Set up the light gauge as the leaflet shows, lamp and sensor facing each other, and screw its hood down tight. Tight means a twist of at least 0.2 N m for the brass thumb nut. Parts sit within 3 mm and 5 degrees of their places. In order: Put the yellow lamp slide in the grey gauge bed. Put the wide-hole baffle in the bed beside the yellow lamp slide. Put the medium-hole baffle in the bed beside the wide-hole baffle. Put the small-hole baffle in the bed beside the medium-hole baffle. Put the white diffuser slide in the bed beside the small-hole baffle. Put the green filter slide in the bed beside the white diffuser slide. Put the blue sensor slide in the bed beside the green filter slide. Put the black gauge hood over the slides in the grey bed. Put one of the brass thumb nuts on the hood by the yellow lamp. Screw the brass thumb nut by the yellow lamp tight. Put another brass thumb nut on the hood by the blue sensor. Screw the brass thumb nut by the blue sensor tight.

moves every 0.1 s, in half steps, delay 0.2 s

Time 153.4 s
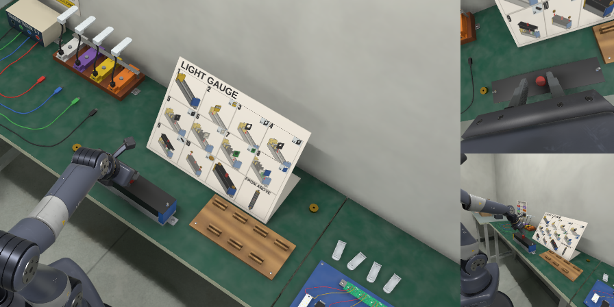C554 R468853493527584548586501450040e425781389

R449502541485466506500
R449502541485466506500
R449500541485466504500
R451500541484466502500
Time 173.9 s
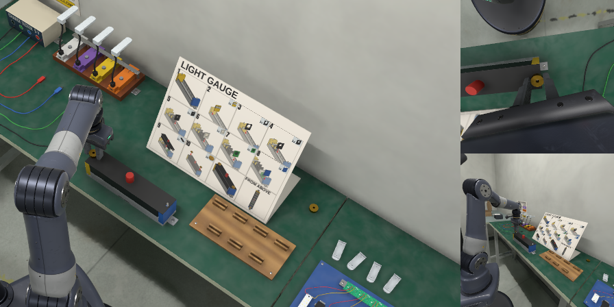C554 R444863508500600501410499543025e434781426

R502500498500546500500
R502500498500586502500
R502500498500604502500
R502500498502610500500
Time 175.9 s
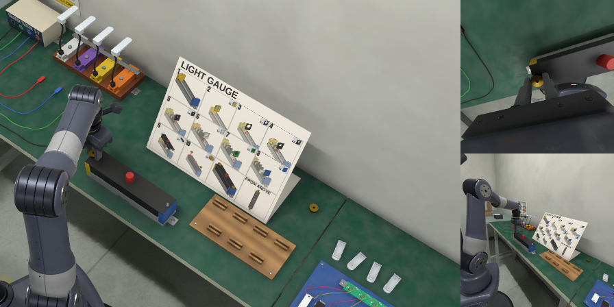C554 R444863508500600500575500434024e434781426

R504500498502610500500
R504500498502610500500
R504500498502610500500
R504500498500610500500
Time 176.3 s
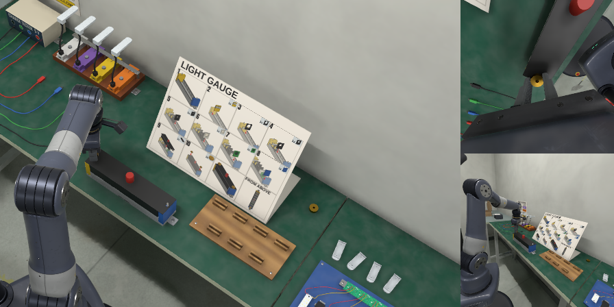C554 R444863508499600500503500400024e434781427

R504500498500610500500
R504500498500610500500
R502500498500610500500
R502500498500602500500
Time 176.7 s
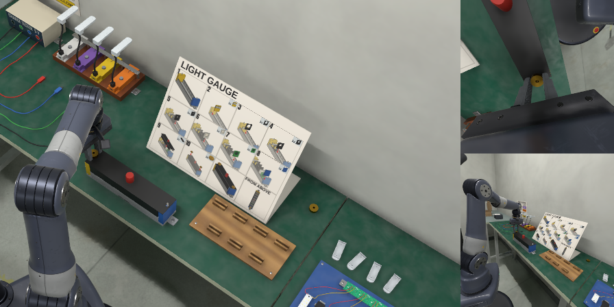C554 R444863508499600501422500438024e434781427

R502500498500566500500
hold
hold
hold
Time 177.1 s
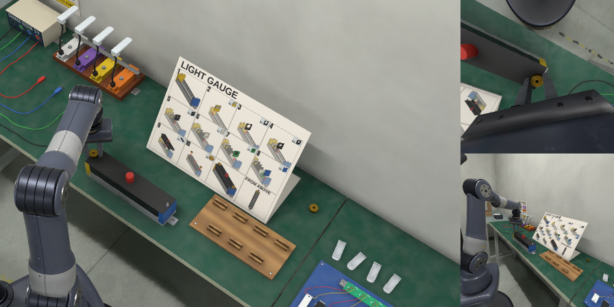C554 R444863508499600501400500492024e434781427

R502500498500500500510
hold
hold
hold
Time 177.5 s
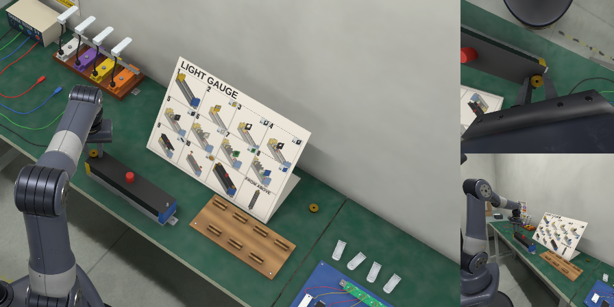C554 R444863508500600501400500493033e434781427

R500498498500474500500
R500498498500430500500
R500498498500400500500
R500498498500392500500
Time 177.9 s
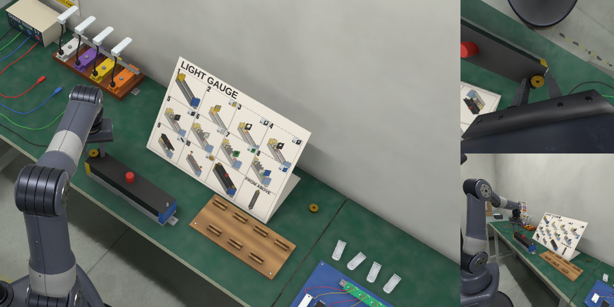C554 R444863508500600501402500478034e434781427

R500498498500390500500
R502500498500390498500
R502500498500390498500
R500498498500392500500
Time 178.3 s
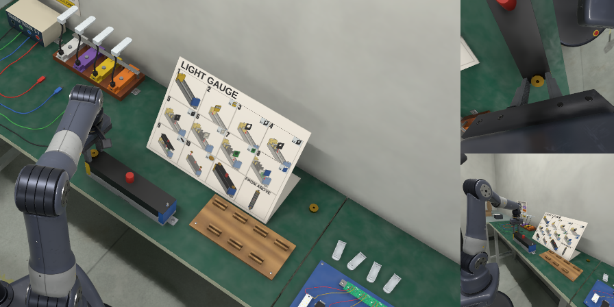C554 R444863508499600501449500414034e434781427

R500498498500390500500
R500500498500390500500
R500500498500390500500
R502498498500390498500
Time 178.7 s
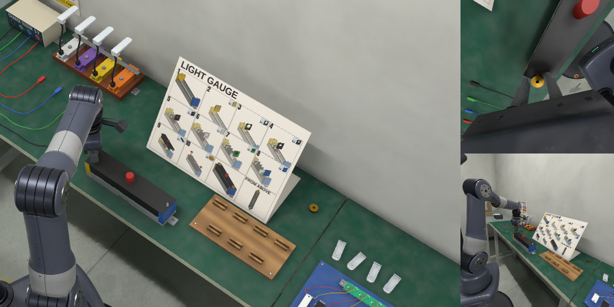C554 R444863508500600501528501404034e434781426

R502498498500392498500
R500500498500390498500
R500500498498390500500
R500498498498390500500
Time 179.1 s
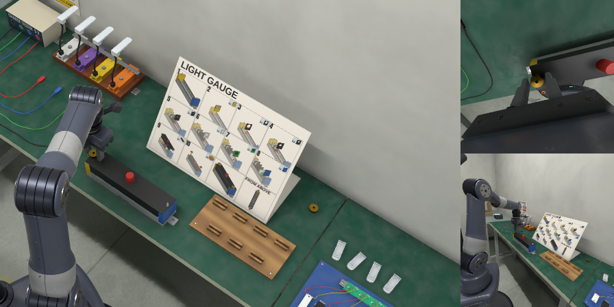C554 R444863508500600501593501464034e434781426

R500498498500390498500
R500498498500390498500
R500500498500392500500
R502500500500390500500
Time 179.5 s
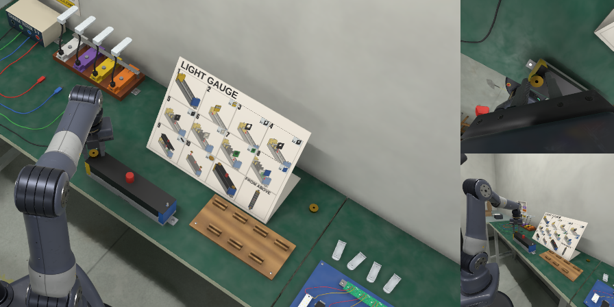C554 R444863508500600501594500535034e434781426

R502498498500388498500
R500498498500390498500
R500500498500390500500
R500500498500392500500
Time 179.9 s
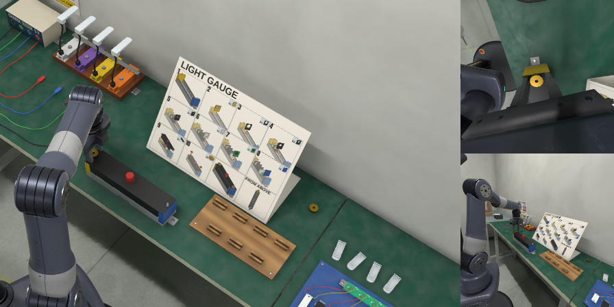C554 R444863508500600501528499596034e434781426

R500498498500390498500
R500498498500390498500
R500498498500390498500
R500500498500390500500
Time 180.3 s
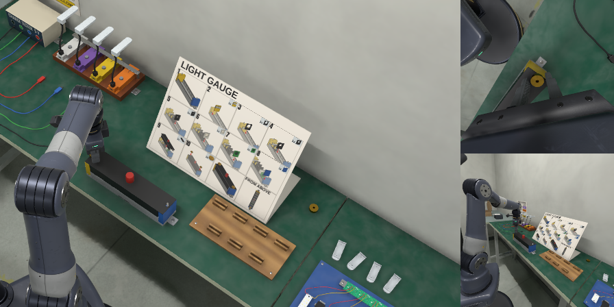C554 R444863508500600501458499591034e434781426

R500500498500416500500
R502498498500460500500
hold
hold
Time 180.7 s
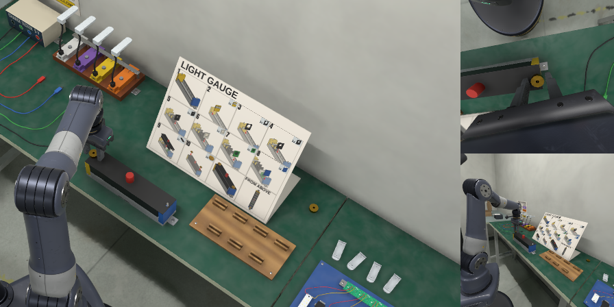C554 R444863508499600501410499544034e434781426

R500500498500500500500
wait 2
R500498500500500500466
hold
R500500498
hold
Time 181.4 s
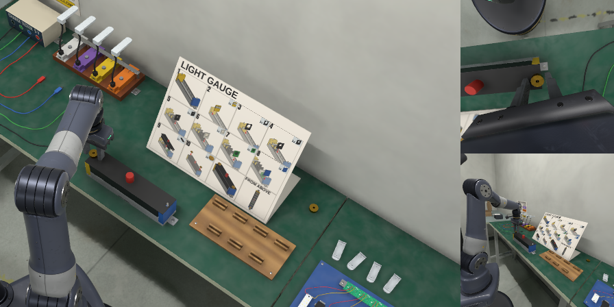C554 R444863508499600501409499542029e434781426

hold
hold
R502500496500526500500
R502500496500568500500
R502500496500598500500
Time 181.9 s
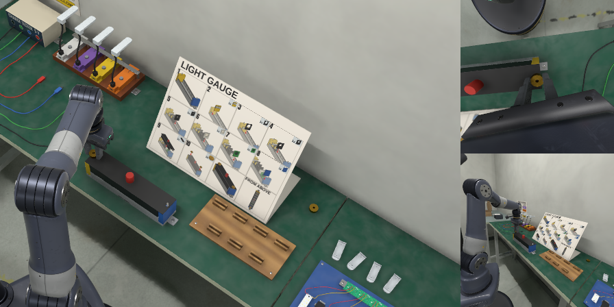C554 R444863508499600501410499545024e434781426

R500500498500608500500
R500500498502612502500
R500500498502610502500
R500500498502610502500
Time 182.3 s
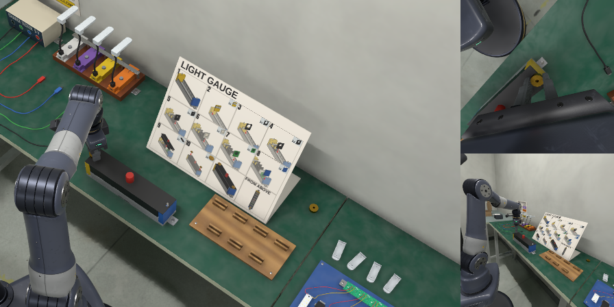C554 R444863508500600501462499592024e434781426

R500500498500612502500
R500500498500610502500
R500500500500608500500
R500500500502612500500
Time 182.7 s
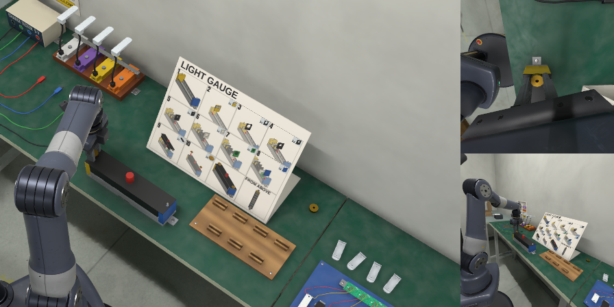C554 R444863508500600501551499586024e434781426

R502500500502612502500
R502500500502610502500
R502500500502610500500
R502500500500610500500
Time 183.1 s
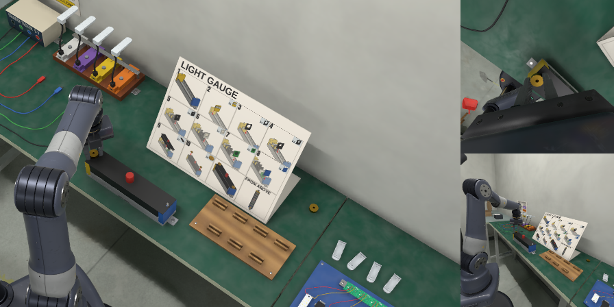C554 R444863508500600501595500531024e434781426

R502500500502610500500
R502500500502610500500
R504500500502610502500
R504500500502610502500
